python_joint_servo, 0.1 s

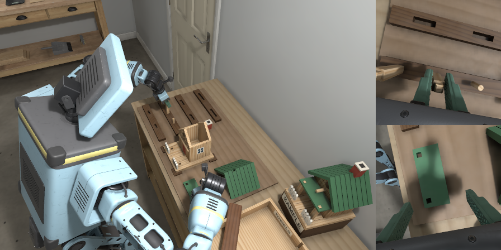R joints 81 92 -66 125 -80 67 -44, 365 -376 935, 10 33 -94, 96 -28 1, 90. L joints 114 36 -98 93 -104 68 44, 602 164 939, 33 -9 -94, -28 -96 0, 21. Torso joints 436. Base. Camera -25 -730 1923, 45 52 -73, 75 -66 0
right.servo_j([1.418, 1.611, -1.160, 2.184, -1.402, 1.173, -0.772])
right.gripper.move(0.090)
left.servo_j([1.993, 0.625, -1.702, 1.618, -1.807, 1.190, 0.765])
left.gripper.move(0.021)
torso.move(0.436)
base.move(0.000, 0.000, 0.000)

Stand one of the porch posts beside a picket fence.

left.gripper.move(0.000)
